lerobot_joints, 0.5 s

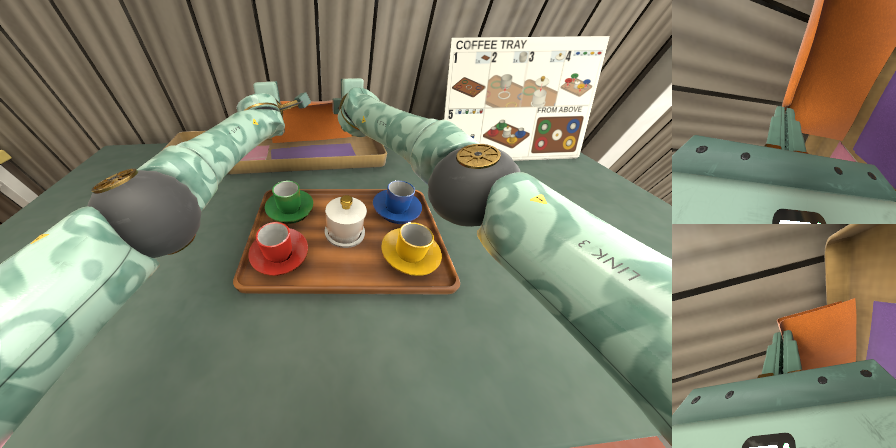R joints 114 -5 -106 17 -151 26 -23, 949 -104 132, 98 0 -20, -20 0 -98, 2. L joints 109 -8 -76 14 21 -27 -18, 947 90 131, 98 -1 -19, -19 -2 -98, 2. Torso joints 97. Base. Head -6 46. Camera 271 -8 344, 69 -7 -72, -10 -100 0
{"right_j1.pos": 113.5, "right_j2.pos": -5.2, "right_j3.pos": -106.1, "right_j4.pos": 17.3, "right_j5.pos": -151.3, "right_j6.pos": 26.1, "right_j7.pos": -23.4, "right_grip.pos": 2, "left_j1.pos": 109.3, "left_j2.pos": -7.6, "left_j3.pos": -76.4, "left_j4.pos": 14.3, "left_j5.pos": 20.7, "left_j6.pos": -26.8, "left_j7.pos": -18.4, "left_grip.pos": 2, "t1.pos": 97.2, "forward.pos": 0.0, "left.pos": 0.0, "turn_left.pos": 0.0, "pan.pos": -5.7, "tilt.pos": 45.9}

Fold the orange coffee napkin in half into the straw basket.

{"right_j1.pos": 115.9, "right_j2.pos": 1.1, "right_j3.pos": -107.1, "right_j4.pos": 31.0, "right_j5.pos": -148.8, "right_j6.pos": 34.3, "right_j7.pos": -26.5, "right_grip.pos": 4, "left_j1.pos": 107.3, "left_j2.pos": -0.8, "left_j3.pos": -73.0, "left_j4.pos": 30.4, "left_j5.pos": 28.3, "left_j6.pos": -40.6, "left_j7.pos": -20.6, "left_grip.pos": 3, "t1.pos": 97.3, "forward.pos": 0.0, "left.pos": 0.0, "turn_left.pos": 0.0, "pan.pos": -5.6, "tilt.pos": 45.9}
